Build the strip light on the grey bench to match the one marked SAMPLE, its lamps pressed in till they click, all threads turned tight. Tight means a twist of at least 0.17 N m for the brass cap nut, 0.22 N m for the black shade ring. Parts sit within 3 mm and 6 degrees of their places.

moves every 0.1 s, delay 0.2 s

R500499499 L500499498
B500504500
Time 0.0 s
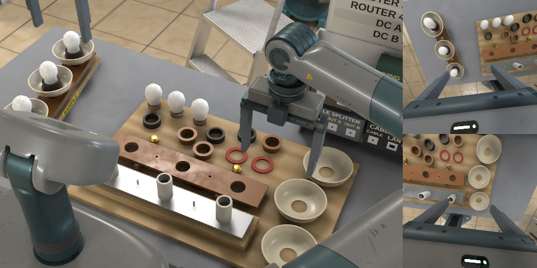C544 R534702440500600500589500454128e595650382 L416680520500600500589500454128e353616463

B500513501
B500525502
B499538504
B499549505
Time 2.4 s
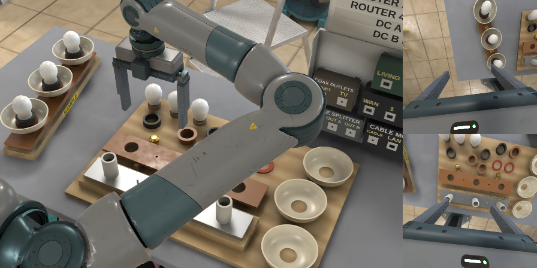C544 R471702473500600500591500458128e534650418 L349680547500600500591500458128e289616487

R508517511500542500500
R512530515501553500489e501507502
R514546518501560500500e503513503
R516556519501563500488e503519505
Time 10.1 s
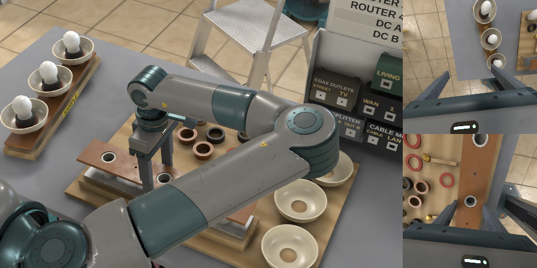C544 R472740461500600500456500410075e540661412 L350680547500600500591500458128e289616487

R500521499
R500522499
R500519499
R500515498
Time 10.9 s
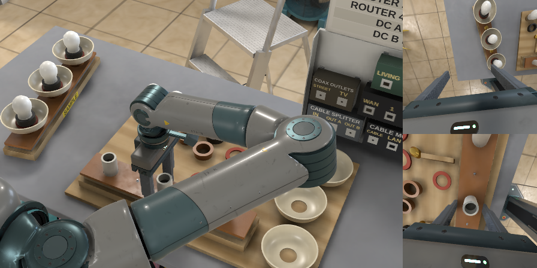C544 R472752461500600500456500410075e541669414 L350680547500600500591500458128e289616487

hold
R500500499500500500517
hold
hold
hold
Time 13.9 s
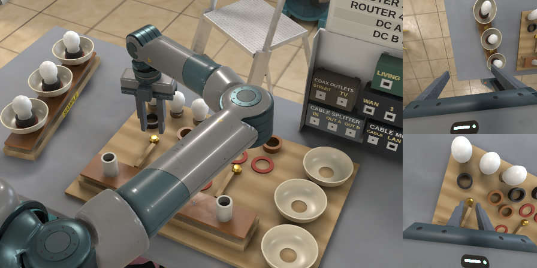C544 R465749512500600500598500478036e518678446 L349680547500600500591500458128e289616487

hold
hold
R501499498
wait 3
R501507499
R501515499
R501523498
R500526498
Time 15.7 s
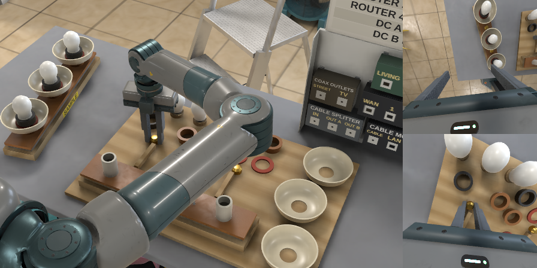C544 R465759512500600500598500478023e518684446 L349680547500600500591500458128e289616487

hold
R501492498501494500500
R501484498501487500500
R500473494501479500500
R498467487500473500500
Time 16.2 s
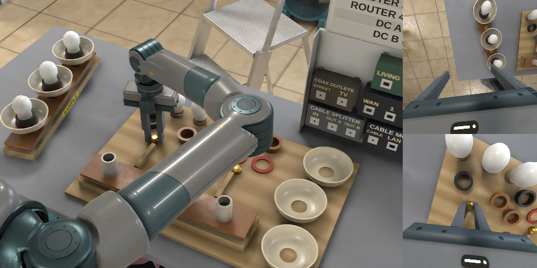C544 R465758512500600500598500481023e518684446 L349680548500600500591500458128e289616487

R496466470500470500500
R493468453500468500500
R491476436499468500500
R490483425499468500500
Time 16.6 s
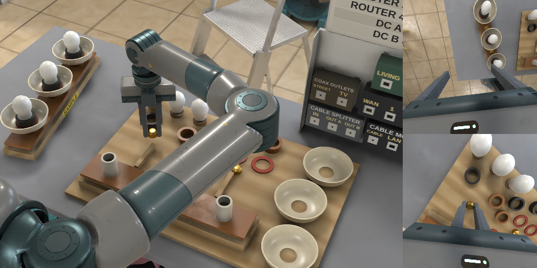C544 R464749507500600501599500511023e521679443 L349680548500600500591500458128e289616487

R490492421499471500500e523494471
R490497424499476500500
R491501436499483500500
R493503450498490500500
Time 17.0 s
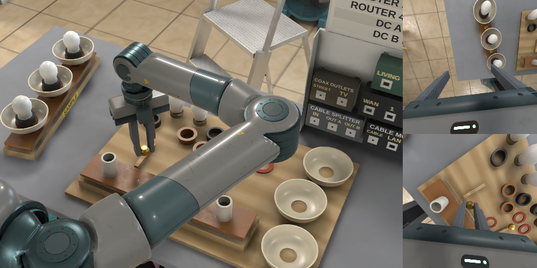C544 R461743484500600501590499544023e529675434 L350680547500600500591500458128e289616487

R495504467498495500500
R497503481
hold
R499500495
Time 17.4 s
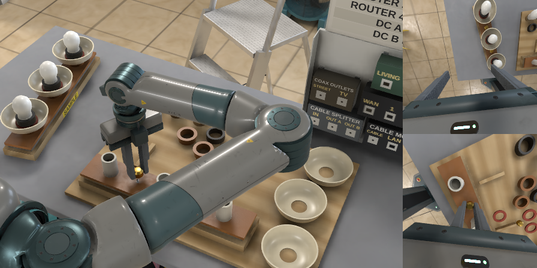C544 R459744468500600500584500555023e533675428 L350680547500600500591500458128e289616487

R500499497
hold
hold
hold
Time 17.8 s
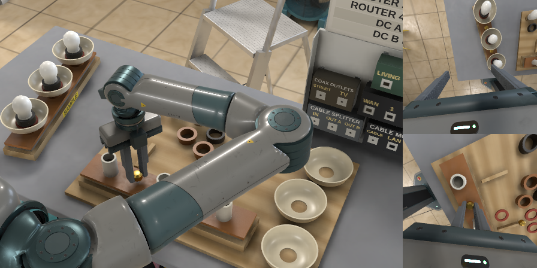C544 R458745467500600499584500555023e533676428 L350680547500600500591500458128e289616487

hold
R500500499
R500501499
R500503499
R500504499
R500506499
R500506499
R500505499
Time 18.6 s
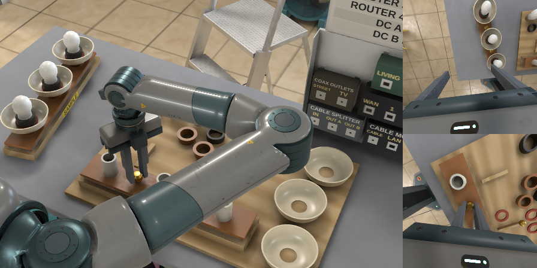C544 R458745467500600499584500555023e533676428 L350680547500600500591500458128e289616487

R500503499
hold
hold
hold
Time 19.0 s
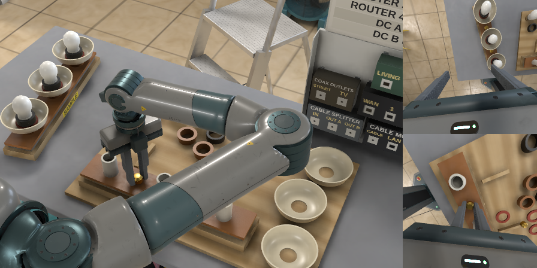C544 R458748467500600499584500555023e533678428 L350680547500600500591500458128e289616487

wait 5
R500499499501523500500
R500499499501546500500
R500499499501565500500
R500499498500571500500e500499500
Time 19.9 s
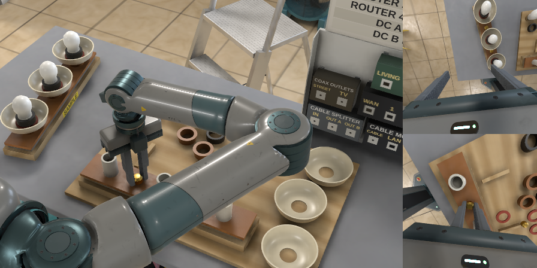C544 R458748467500600500586500550023e533678428 L350680547500600500591500458128e289616487

R500499498500574500500
R500499499500574500500e499496501
R500499499500575500500
R500499499500575500500
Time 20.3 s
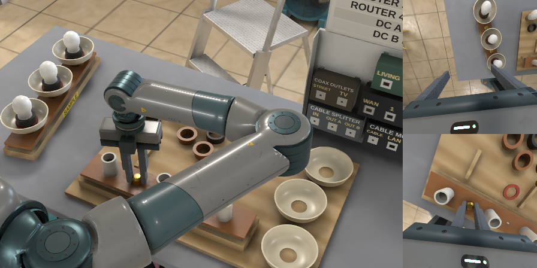C544 R458748467500600500598500478023e533678428 L350680547500600500591500458128e289616487

R500499499500575500500e499498501
R500499498500574500500
R500499498500574500500
R500499498500575500500e500498500
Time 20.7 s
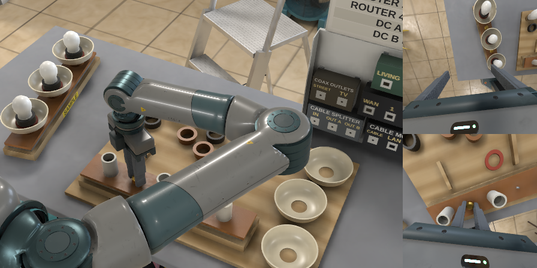C544 R458748467500600500548500412023e533677428 L350680547500600500591500458128e289616487

R500499498500575500500
R500499498500575500500
R500499498500575500500e500497500
R500499498500575500500
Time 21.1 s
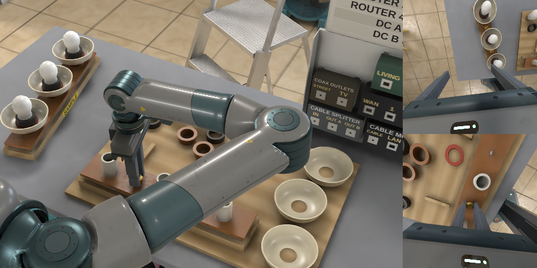C544 R458748467500600500467500406023e533676428 L350680548500600500591500458128e289616487

R500499498500575500500
R500499499500574500500e500497500
R500499499500574500500
R500499499500574500500
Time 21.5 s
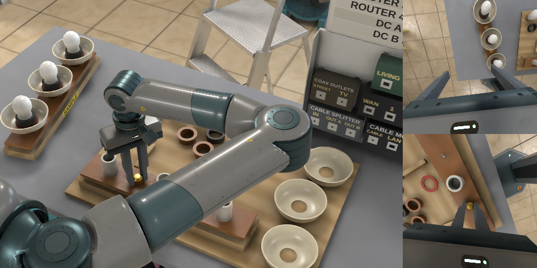C544 R458748467500600500408500462023e533675428 L350680547500600500591500458128e289616487

R500499499500575500500e500499500
R500499499500575500500
R500499498500575500500e499496500
R500499498500575500500
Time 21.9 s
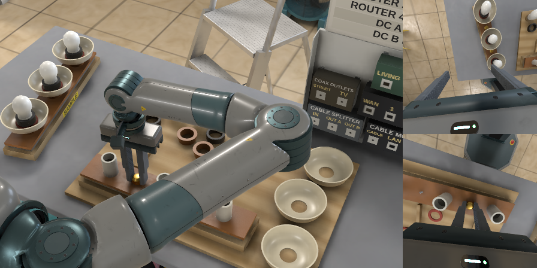C544 R458748467500600500410500543023e533675428 L350680547500600500591500458128e289616487

R500499498499573500500
R500499498499556500500
R500499498499533500500
hold
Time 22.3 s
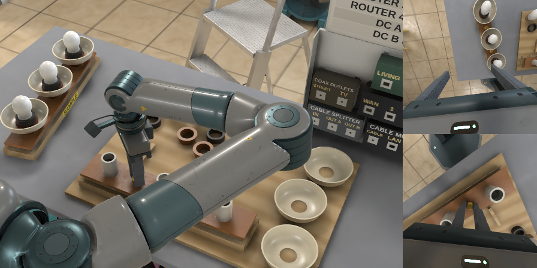C544 R458748467500600500472500596023e533674428 L350680548500600500591500458128e289616487

hold
hold
hold
R500499498500477500511e499499501
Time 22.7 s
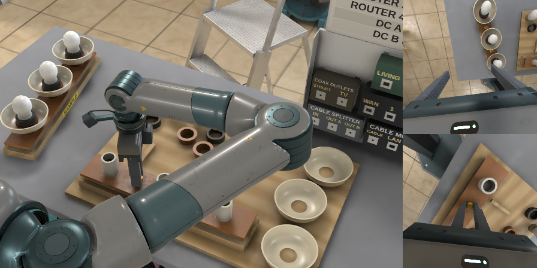C544 R458748467500600500500500600023e533674428 L350680547500600500591500458128e289616487

R500499498500453500500
R500499499500435500500
R500500499500428500500e500504501
R500500499500426500500
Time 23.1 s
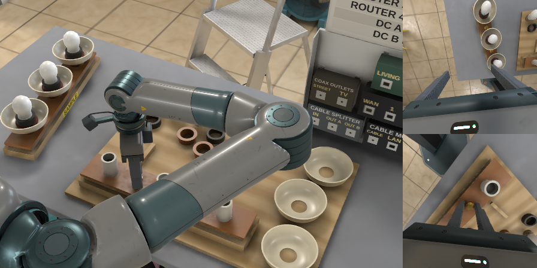C544 R458748467500600500480500598034e533673428 L350680547500600500591500458128e289616487

R501500499500425500500
R500499499500425500500e501502500
R500499499500425500500
R500499499500425500500
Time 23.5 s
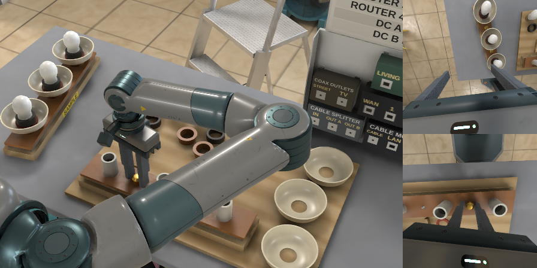C544 R458748467500600500421500561034e533675428 L350680547500600500591500458128e289616487

R500499499500425500500e499502501
R500499499500425501500
R500499499500425501500
R501499499500425501500e502502498
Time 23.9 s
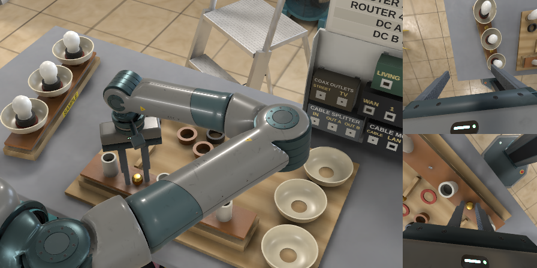C544 R458748467501600500402501481034e533675428 L349680547500600500591500458128e289616487

R501500499500425500500
R500499499500425500500
R500500498500425500500
R500499499500425500500e500503500
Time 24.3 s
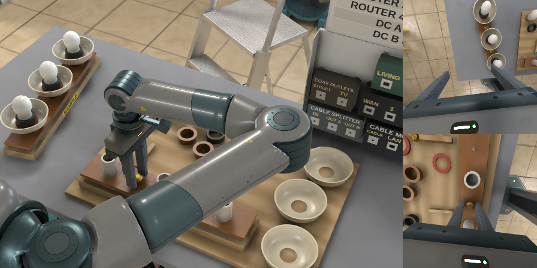C544 R458748467500600500458500409034e533676428 L350680547500600500591500458128e289616487

R500499499500424500500
R500499499500424500500
R500499498500425500500e500502500
R500500498500425500500
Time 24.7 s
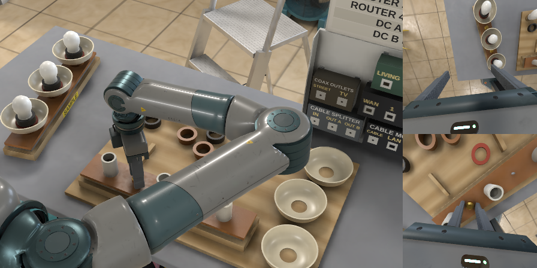C544 R458748467500600500540500409034e533677428 L350680547500600500591500458128e289616487

R501500499500425500500
R500500499500425500500e500501500
R500499499500425500500
R500499499500426500500
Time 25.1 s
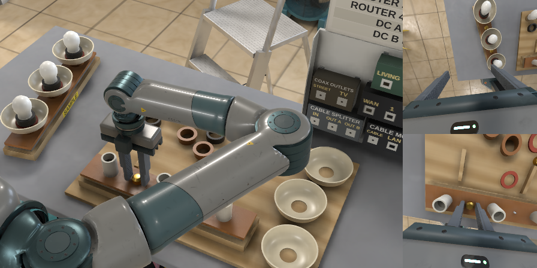C544 R458748467500600500595500470034e533678428 L350680547500600500591500458128e289616487

R500499499500435500500
R501499498500449500479
R500499499500485500500e499499501
R500499499500524500500
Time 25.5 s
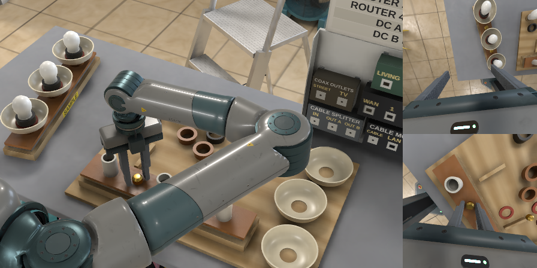C544 R458748467500600500587500549034e533678428 L350680547500600500591500458128e289616487

R500499499500554500500
R500499499500568500500
R500499499500574500500e500496500
R500499499500575500500
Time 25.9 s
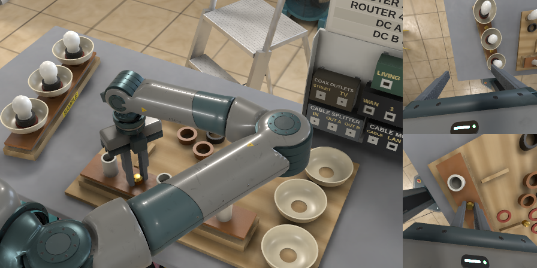C544 R458748467500600500586500552024e533678428 L350680547500600500591500458128e289616487

R500499499500576500500
R500499499500576500500
R500499499500576500500e499499501
R500499499500576500500
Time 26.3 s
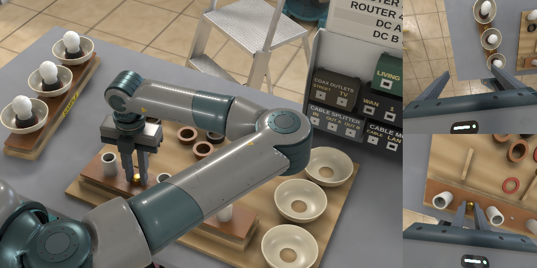C544 R458748467500600500596500473024e533677428 L350680547500600500591500458128e289616487

R500499499500576500500
R500499499500576500500e499498501
R500499498500576500500
R500499498500576500500
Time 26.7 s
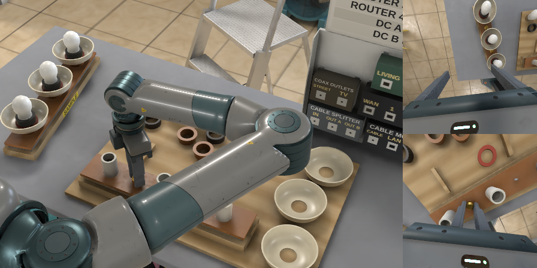C544 R458748467500600500533500405024e533677428 L350680547500600500591500458128e289616487

R500499498500576500500e500497500
R500499498500575500500
R500499498500575500500
R500499498500576500500e499497501
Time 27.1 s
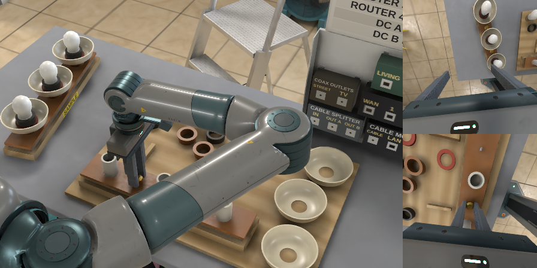C544 R458748467500600500450500413024e533676428 L350680548500600500591500458128e289616487

R500499498500576500500
R500499498500576500500
R500499498500576500500e500496500
R500499498500576500500
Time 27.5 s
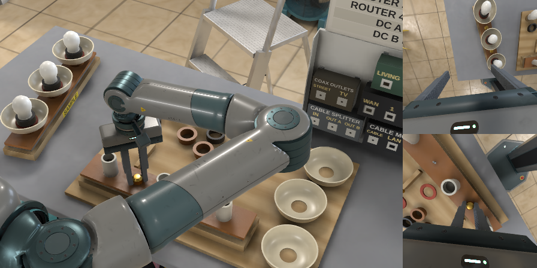C544 R458748467500600500402500480024e533675428 L350680548500600500591500458128e289616487

R500499498500576500500
R500499498500576500500
R500499498500576500500e500498500
R500499498500574500500
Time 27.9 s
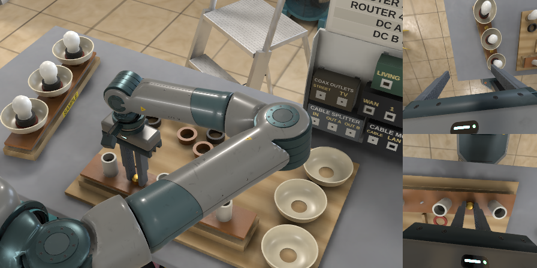C544 R458748467500600500421500561024e533674428 L350680548500600500591500458128e289616487

R500499498500556500500
R500499498500534500500
hold
hold
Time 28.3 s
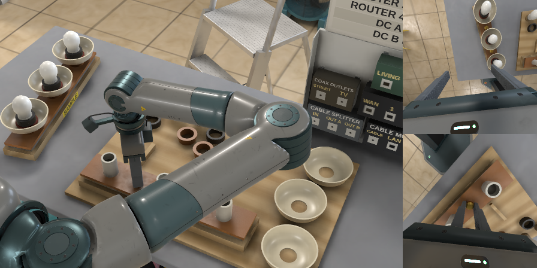C544 R458748467500600500482500598024e533674428 L350680547500600500591500458128e289616487

hold
hold
R500499498500476500510
R500499498500453500500e499501501
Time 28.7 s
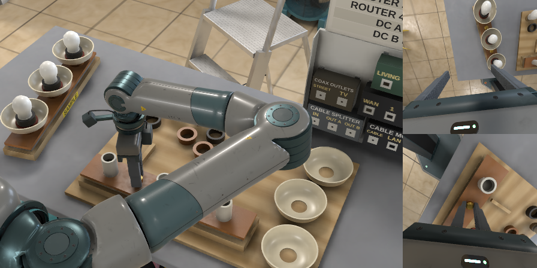C544 R458748467500600500502500600024e533674428 L350680547500600500591500458128e289616487

R500499499500436500500
R500499500500430500500
R500499500500428501500e500502500
R501500499500427501500
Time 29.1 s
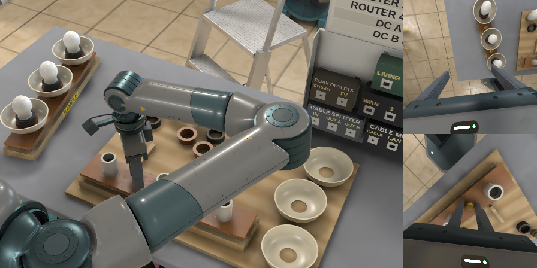C544 R458748467500600500464501593034e533674428 L349680547500600500591500458128e289616487

R501500499500427500500
R501499498500427500500
R500499499500426500500e500503501
R500499499500426500500
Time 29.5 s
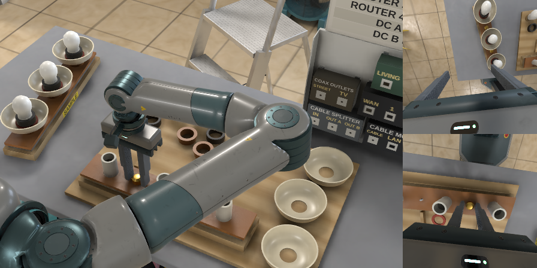C544 R458748467500600499412500547034e533675428 L350680547500600500591500458128e289616487

R500499499500427501500
R500499499500427501500e502502498
R500499499500427501500
R500500499500427500500
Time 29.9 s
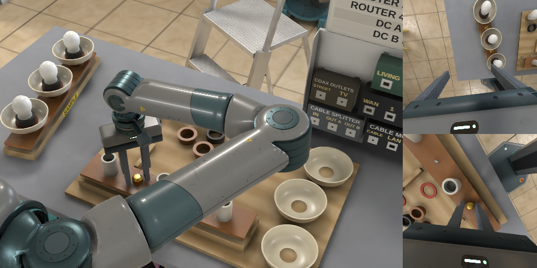C544 R458748467501600500410500457034e533676428 L350680547500600500591500458128e289616487

R500499499500427500500e501503500
R500499499500427500500
R500499498500427500500e500501500
R500500498500427500500
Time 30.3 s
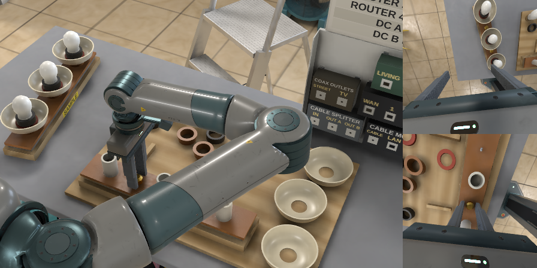C544 R458748467500600500470500405034e533677428 L350680547500600500591500458128e289616487

R500500498500426500500
R500499499500426501500e502502498
R500499499500427500500
R501499499500427500500
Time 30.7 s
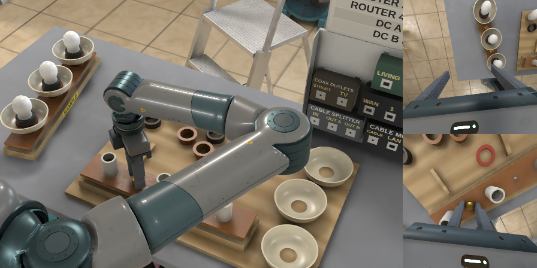C544 R458748467500600500550500413034e533677428 L349680547500600500591500458128e289616487

R500500499500427500500
R500500499500427500500e499502501
R500499499500427500500
R500499499500429500500
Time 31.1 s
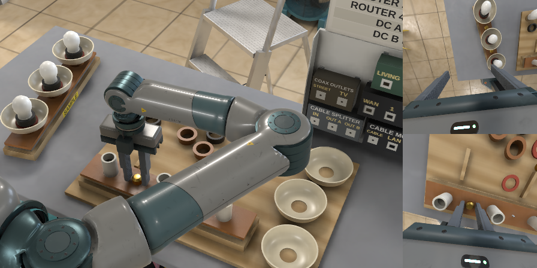C544 R458748467500600500597500478034e533678428 L350680547500600500591500458128e289616487

R501499499500438500500
R501499498500455500478e500501500
R500499499500493500500
R500499499500531500500
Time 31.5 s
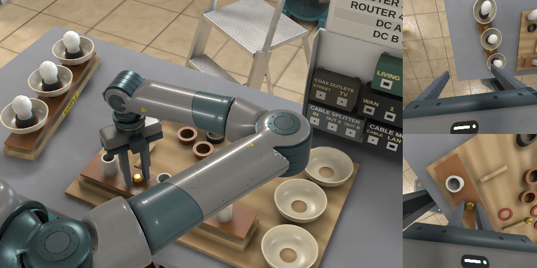C544 R458748467500600500584500554034e533679428 L350680547500600500591500458128e289616487

R500499499500558500500e501498499
R500499499501570500500
R500499499500575500500
R500499499500576500500e500498500
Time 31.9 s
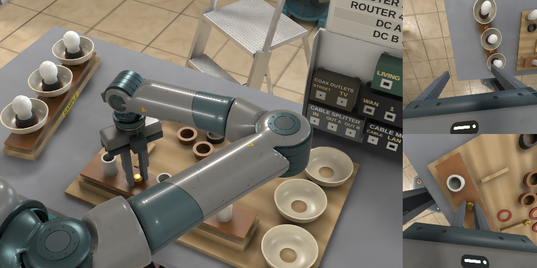C544 R458748467500600500591500542024e533678428 L350680547500600500591500458128e289616487

R500499499500576500500
R500499499500576500500
R500499499500576500500e500497500
R500499499500576500500
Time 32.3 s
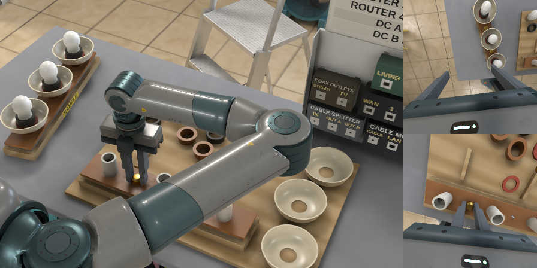C544 R458748467500600500592500460024e534678428 L350680547500600500591500458128e289616487

R500499499500576499500
R501499499500576500500
R501499499500576500500e500497500
R501499498500576500500
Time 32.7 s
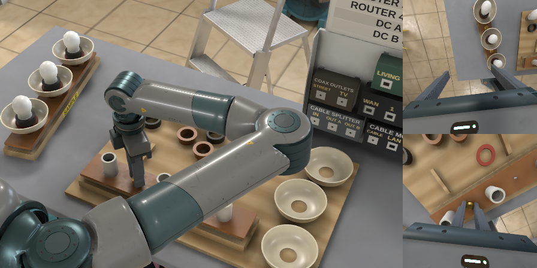C544 R458748467500600500540500408024e533677428 L349680547500600500591500458128e289616487

R501499498500575500500
R500499498500575500500e499498501
R500499498500576500500
R500499498500576500500
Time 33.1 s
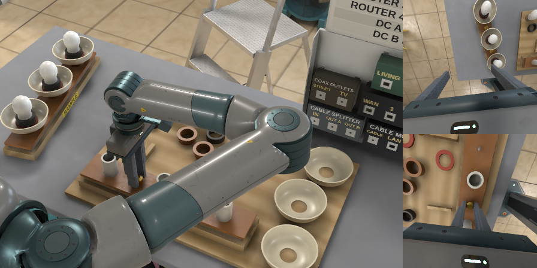C544 R458748467500600500457500410024e533676428 L349680547500600500591500458128e289616487

R500499498500576500500e500497500
R500499498500576500500
R500499498500576500500
R500499498500576500500e500497500
